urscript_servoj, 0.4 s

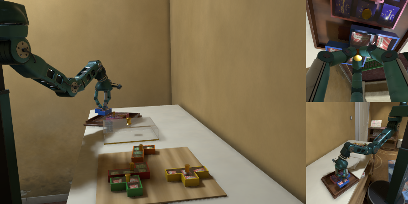R joints -86 53 62 -4 -75 -164, 113 618 889, -11 2 -99, -31 -95 1, 7, tips 0 -10 152, 12 7 152, -11 6 152. Torso joints 583. Base. Camera 923 -906 1214, -31 93 -18, 95 31 -3
servoj([-1.5038, 0.9255, 1.0809, -0.0755, -1.3167, -2.8598])
rq_move(242)
set_thumb([0.000, -0.010, 0.152])
set_index([0.012, 0.007, 0.152])
set_middle([-0.011, 0.006, 0.152])
set_torso([0.583])
set_base([0.000, 0.000, 0.0000])

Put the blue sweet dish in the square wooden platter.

servoj([-1.5165, 0.9086, 1.0864, -0.1072, -1.2974, -2.8570])
rq_move(255)
set_thumb([0.000, 0.002, 0.146])
set_index([-0.004, -0.002, 0.142])
set_middle([0.004, -0.002, 0.142])
set_base([0.000, 0.000, -0.0004])
